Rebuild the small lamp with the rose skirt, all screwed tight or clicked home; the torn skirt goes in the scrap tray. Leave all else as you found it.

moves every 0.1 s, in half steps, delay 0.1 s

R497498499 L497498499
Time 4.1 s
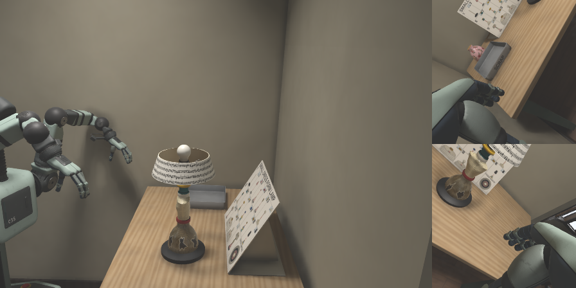C516 R393617504499600500597501474081t513490603i518589604m503590605r489590602e309592508 L384649673500600500403500526080t513510603i518411604m503411605r489410602e328587631

hold
Li501500500r500509501
Lm501500500r500536496
Li502500500m502500500r502554473
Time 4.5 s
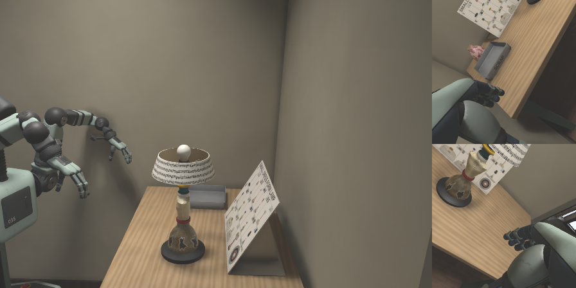C516 R393617504499600500597501474081t513490603i518589604m503590605r489590602e309592508 L384648673500600500403500526080t513510603i518411604m503411605r489415603e328587631

Lr502545457
Lr502522462
Lr501504480
Lr500501493
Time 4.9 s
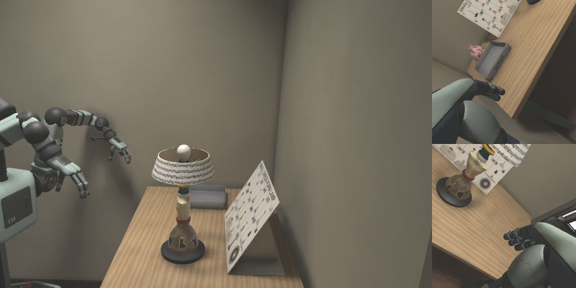C516 R393617504499600500597501474081t513490603i518589604m503590605r489590602e309592508 L384648673500600500403500526080t513510603i520411604m505411605r491467562e328587631

Lr500500496
Lr500499496
Ri501500500r500491501
Rm501500500r500464495
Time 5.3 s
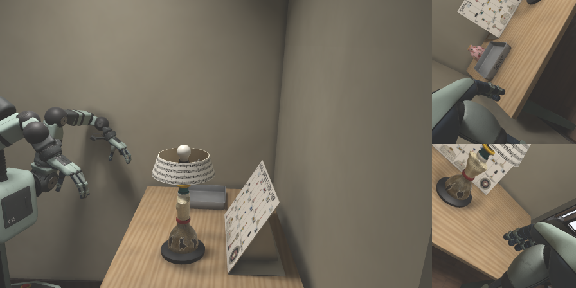C516 R393617504499600500597501474081t513490603i518589604m503590605r489590602e309592508 L384648673500600500403500526080t513511603i520411604m505411605r491467556e328587631

Ri502500500m502500500r502446473
Rr502456456
Rr502479460
hold
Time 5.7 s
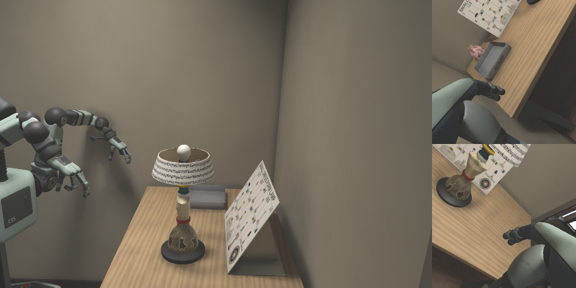C516 R393617504499600500597501474081t513490603i520589604m505590605r491534570e309592508 L384648673500600500403500526080t513511603i520411604m505411605r492466555e328587631

hold
Rr500500497
B503500500
B510500500
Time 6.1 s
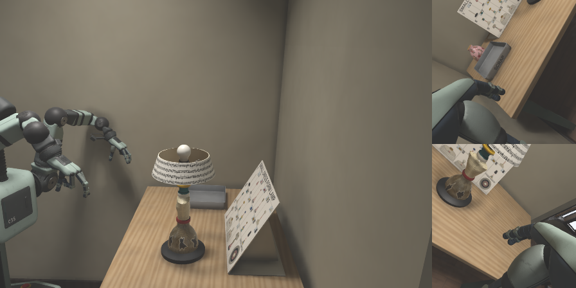C516 R393617504499600500597501474081t513489603i520589604m505590605r491533556e309592508 L384648673500600500403500526080t513511603i520411604m505411605r492466555e328587631

B520500500
R504504499 B531500500
B540500500
B547500500
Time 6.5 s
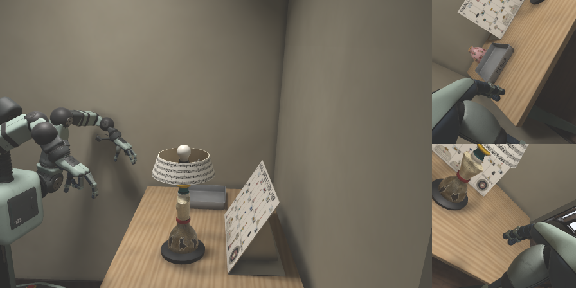C516 R403617502499600500597501474081t513489603i520589604m505590605r491533556e317592506 L394648671501600500403501526080t513511603i520411604m505411605r492466555e336587629

B553500500
B557500501
B560500501
B561500500
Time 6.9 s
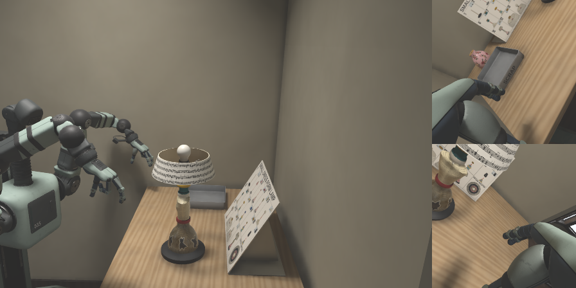C516 R425617496499600500597501474081t513489603i520589604m505590605r491533556e338592501 L416648665500600500403500526080t513511603i520411604m505411605r492466555e357587623

B558500500
B556500500
B551500500
B545500500
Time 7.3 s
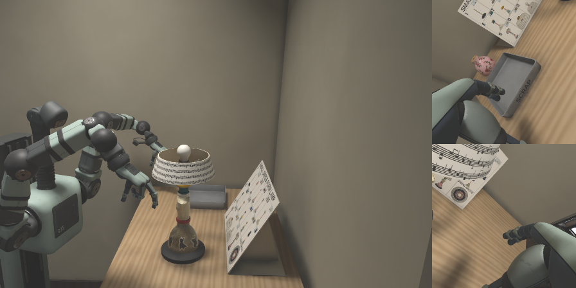C516 R450617489499600500597501474081t513489603i520589604m505590605r491533556e363592494 L441649659500600500403500526080t513511603i520411604m505411605r492466555e382587617

B538500500
B529500500
B519500500
hold
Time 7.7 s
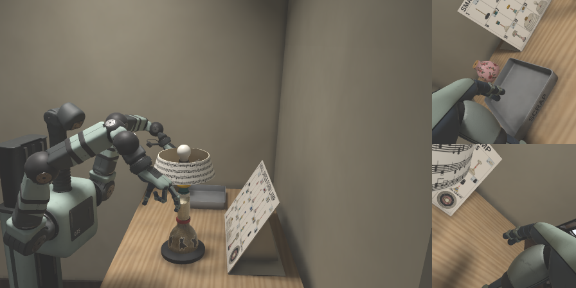C516 R465617485499600500597501474081t513489603i520589604m505590605r491533556e379592490 L456649655500600500403500526080t513511603i520411604m505411605r492466555e398587612

hold
hold
hold
hold
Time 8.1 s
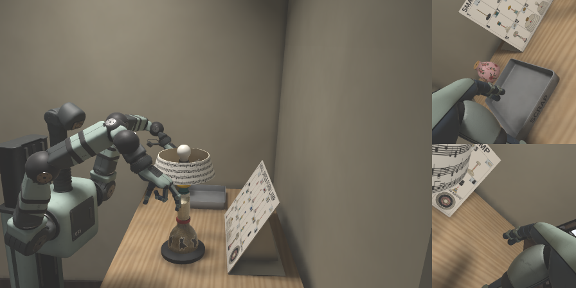C516 R464616486499600500597501474081t513489603i520589604m505590605r491533556e380592489 L455648655501600500403501526080t513511603i520411604m505411605r492466555e400587612

hold
hold
hold
L515498499497492497500t500497501i500505501m500503500
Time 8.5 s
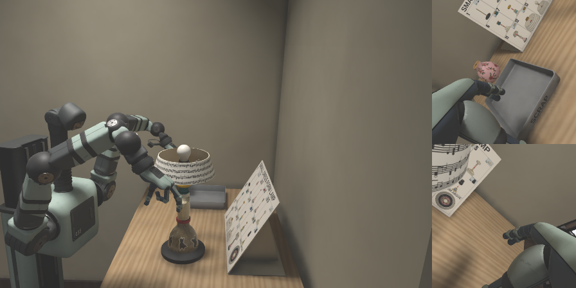C516 R465617485499600500597501474081t513489603i520589604m505590605r491533556e381592489 L456648654500600500403500526080t513511603i520411604m505411605r492466555e400587612

L538498500492482496500t500494501i500508501m500506500
L563500499485470494500t500491501m500509500
L585500500480460492500i500505500m500505500
L601498499478452491500t500495500i500504500m500505500e557522493
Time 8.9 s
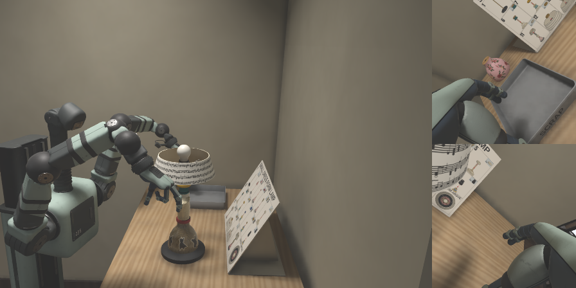C516 R465617485499600500597501474081t513489603i520589604m505590605r491533556e381592489 L466649654504600492401505510072t513503605i520419605m505418605r492466555e403588613

L609498498477448489500t500496501e565526486
L613500497477446489500t500482501i500509501m500510500r500500498e553526488
R497500499 L612498499475446488500t500499500i500501500m500502500r500500501e545524491
L611498497475446488500t500492500i500504500m500504500r500500499
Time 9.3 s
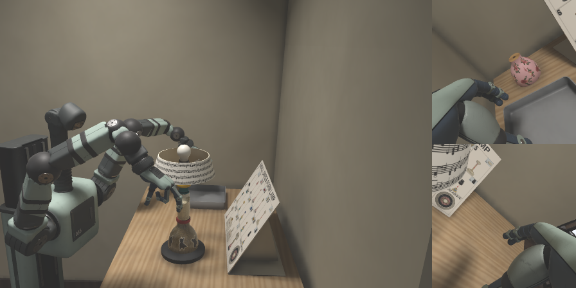C516 R465617485499600500597501474081t513489603i520589604m505590605r491533556e381592489 L491649653516596479405510470055t513493606i520426606m505424605r492466554e414592611

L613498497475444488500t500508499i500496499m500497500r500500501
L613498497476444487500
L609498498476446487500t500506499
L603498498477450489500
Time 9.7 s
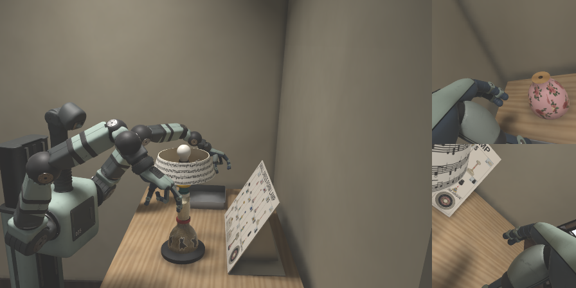C516 R465617485499600500597501474081t513489603i520589604m505590605r491533556e381592489 L516648652535589471425508434062t513497605i520423605m505423605r492466555e424598610

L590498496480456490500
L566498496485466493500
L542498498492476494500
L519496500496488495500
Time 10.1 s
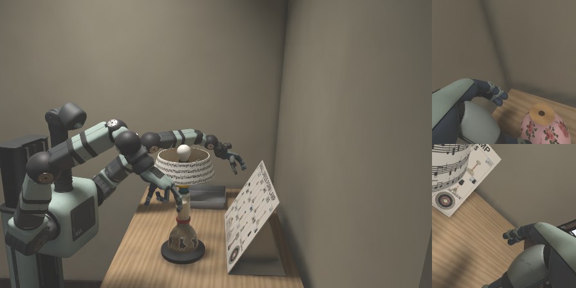C516 R465617485499600500597501474081t513489603i520589604m505590605r491533556e380592489 L534648652548583471447500415064t513499604i520422605m505422605r492466555e433606613

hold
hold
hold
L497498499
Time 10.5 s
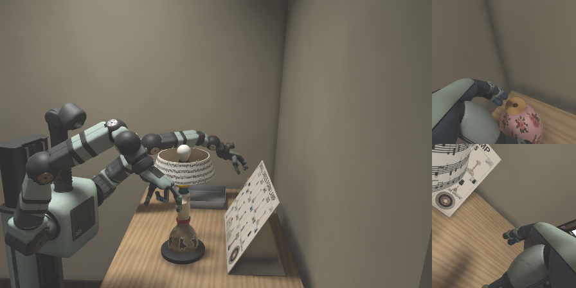C516 R465617485499600500597501474081t513489603i520589604m505590605r491533556e380592489 L536648652550582471450500413064t513499604i520422605m505422605r492466555e434608613

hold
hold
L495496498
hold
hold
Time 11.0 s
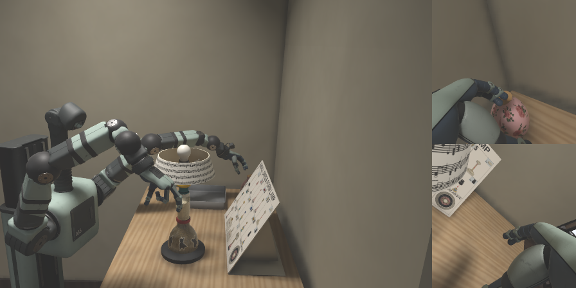C516 R465617485499600500597501474081t513489603i520589604m505590605r491533556e380592489 L536648652550582471450500413064t513499604i520422605m505422605r492466555e434608613

hold
hold
B508500500
B521500500
B532500500
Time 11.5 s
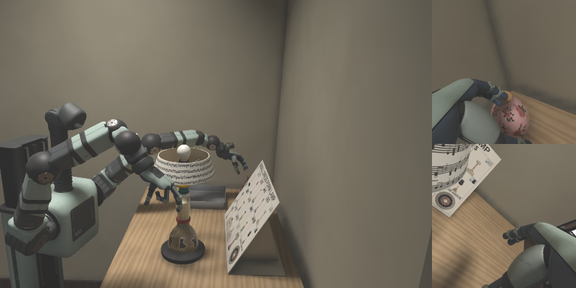C516 R465617485499600500597501474081t513489603i520589604m505590605r491533556e381592489 L536647652550582471450500413064t513499604i520422605m505422605r492466555e435608612

B535500499
B528500499
B514500500
hold
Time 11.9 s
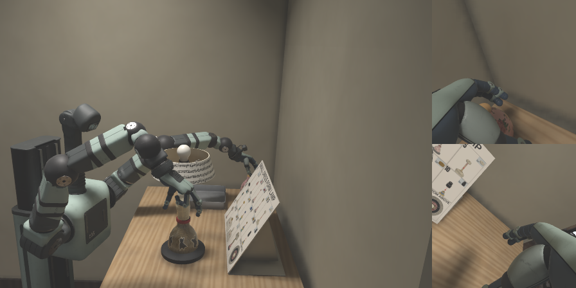C516 R481618481498600500597502474081t513489603i520589604m505590605r491533556e395592485 L551649647549582471450500413064t513499604i520422605m505422605r492466555e448608609

hold
hold
hold
hold
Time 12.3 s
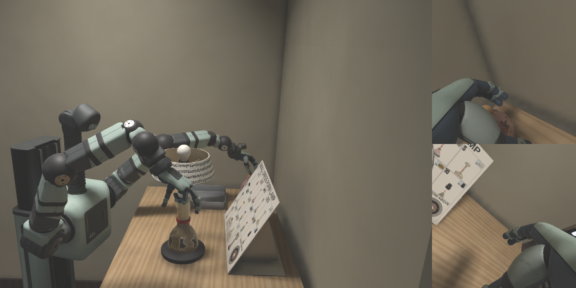C516 R479616482499600500597501474081t513489603i520589604m505590605r491533556e394592485 L549647648550581471450500413064t513499604i520422605m505422605r492466555e448608609

hold
L494496500500500500500
L496496499
hold
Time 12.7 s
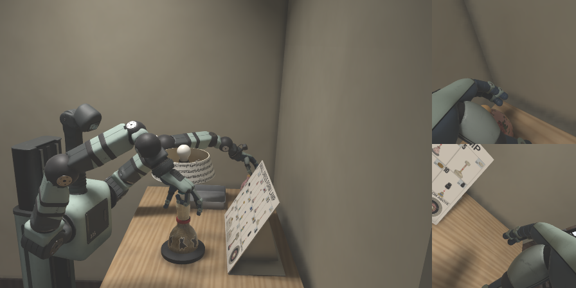C516 R480617481499600500597501474081t513489603i520589604m505590605r491533556e395592485 L550648648550582471450500413064t513499604i520422605m505422605r492466555e448608609

L498498501
L492498513
L483498529
L473500556
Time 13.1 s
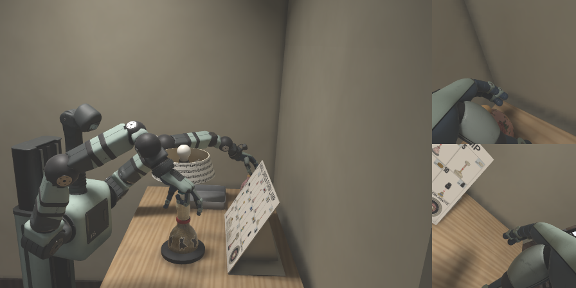C516 R480617481499600500597501474081t513489603i520589604m505590605r491533556e395592485 L550648649550582471450500413064t513499604i520422605m505422605r492466555e448608609

L466500578
L461500590
L461500588
L469500568
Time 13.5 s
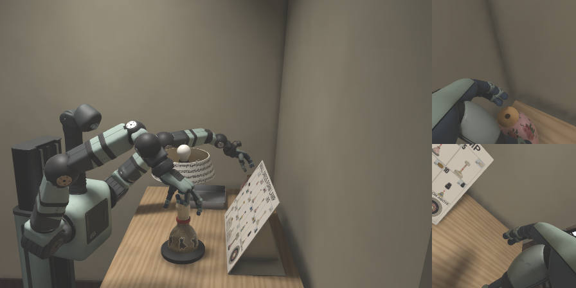C516 R480617481499600500597501474081t513489603i520589604m505590605r491533556e395592485 L543648664550582471450500413064t513499604i520422605m505422605r492466555e446607618

L478500546
L487496524
hold
hold
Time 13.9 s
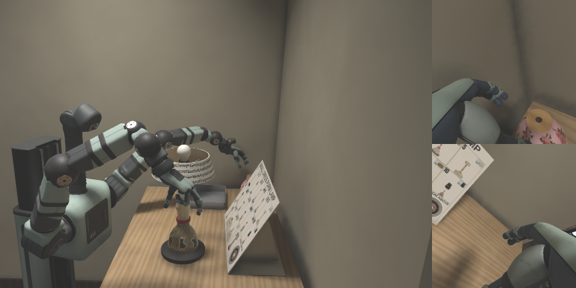C516 R480617481499600500597501474081t513489603i520589604m505590605r491533556e395592485 L539649676550582471450500413064t513499604i520422605m505422605r492466555e444607626

hold
L509510495t500498500i500502500m500501500
L518524492t500499500
L528536488
